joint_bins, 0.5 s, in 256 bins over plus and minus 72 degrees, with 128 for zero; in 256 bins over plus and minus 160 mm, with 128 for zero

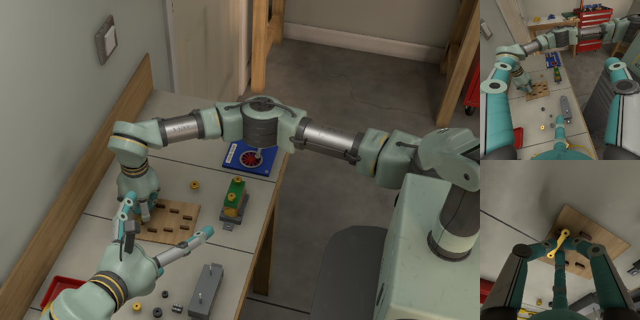R joints 86 16 -83 51 -133 112 -7, 649 -155 31, 0 0 -100, -100 -9 0, 12, tips 0 -14 147, 12 7 146, -12 7 147. L joints 70 30 -22 92 -97 112 -131, 474 94 340, -16 -93 -34, -91 0 42, 142, tips 0 82 147, 71 -41 147, -71 -41 147. Torso joints 344. Camera 202 615 1158, 18 -65 -74, -96 -27 1

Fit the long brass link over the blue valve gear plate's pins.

128 128 128 128 128 128 128 4 128 128 128 124 126 128 129 127 128 128 128 128 128 128 128 128 255 128 128 128 128 128 128 128 128 128 128
